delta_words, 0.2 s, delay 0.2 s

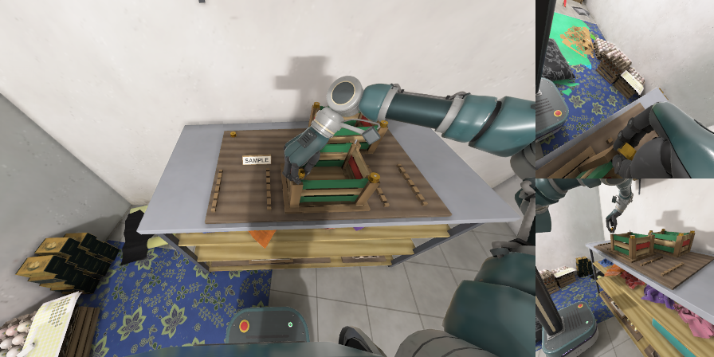R 80 388 319, -1 100 -1, -89 -1 -46, 4, tips 15 36 123, 23 54 124, 6 56 124, -9 41 59, -21 40 54. Base. Camera 1358, -2 78 63, 100 2 0

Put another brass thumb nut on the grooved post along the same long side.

R left 3 up 1 cw 43 open 3t500498501i501503500m500502501r500500503l500500502 B500500500
